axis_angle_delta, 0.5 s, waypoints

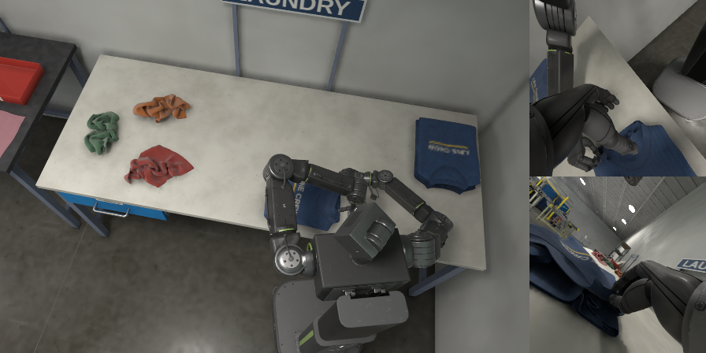R 504 -90 844, 18 62 -76, 21 73 65, 0, tips 14 36 103, 18 48 105, 4 48 106, -11 43 102, -23 44 92. L 306 -76 971, 12 41 -91, 16 89 42, 70, tips 13 2 105, 18 -81 105, 3 -80 105, -11 -81 103, -23 -82 89. Base. Camera -256 345 2467, 45 -6 -89, -9 -100 2

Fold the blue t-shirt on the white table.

right position: 0.0 0.9 -0.2; rotation: -0.65 -0.75 -0.13 0.1; thumb: 0.0 0.6 -0.2; index: -0.1 -0.6 -0.2; middle: 0.0 -0.4 -0.3; ring: 0.0 0.1 0.0; little: 0.0 0.2 0.0
left position: 0.0 0.0 0.0; gripper: 7.0; thumb: 0.0 0.0 0.0; index: 0.0 0.0 0.0; middle: 0.0 0.0 0.0; ring: 0.0 0.0 0.0; little: 0.0 0.1 0.0
